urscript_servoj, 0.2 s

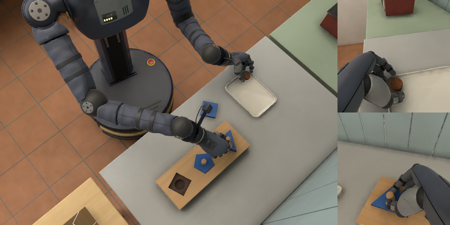R joints 57 -1 -56 59 49 -44 42, 654 166 65, -9 59 -80, 97 24 7, 6, tips 15 32 124, 16 59 125, 7 45 63, -10 43 56, -22 42 51. L joints 0 12 -3 121 -37 -104 111, 446 392 19, 53 20 -82, 34 -94 -1, 23, tips 15 -21 124, 15 -75 126, 6 -43 74, -10 -40 66, -22 -40 59. Torso joints 651. Base. Camera 873 -189 1254, -32 17 -93, 47 89 0
servoj([0.9943, -0.0205, -0.9815, 1.0245, 0.8518, -0.7683, 0.7405]) # right
rq_move(240) # right
set_thumb([0.015, 0.032, 0.124]) # right
set_index([0.016, 0.059, 0.125]) # right
set_middle([0.007, 0.045, 0.063]) # right
set_ring([-0.010, 0.043, 0.056]) # right
set_little([-0.022, 0.042, 0.051]) # right
servoj([0.0070, 0.2121, -0.0443, 2.1204, -0.6401, -1.8231, 1.9302]) # left
rq_move(193) # left
set_thumb([0.015, -0.021, 0.124]) # left
set_index([0.015, -0.075, 0.126]) # left
set_middle([0.006, -0.043, 0.074]) # left
set_ring([-0.010, -0.040, 0.066]) # left
set_little([-0.022, -0.040, 0.059]) # left
set_torso([0.651])
set_base([0.000, 0.000, 0.0000])

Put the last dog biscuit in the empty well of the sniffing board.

servoj([0.9901, -0.0142, -0.9802, 0.9815, 0.9534, -0.7295, 0.6898]) # right
rq_move(255) # right
set_thumb([0.016, 0.045, 0.120]) # right
set_index([0.018, 0.046, 0.121]) # right
set_ring([-0.010, 0.043, 0.055]) # right
servoj([0.0047, 0.2111, -0.0452, 2.1151, -0.6391, -1.8174, 1.9344]) # left
rq_move(195) # left
set_index([0.015, -0.074, 0.125]) # left
set_little([-0.021, -0.040, 0.059]) # left
set_torso([0.652])
set_base([0.000, 0.000, 0.0001])
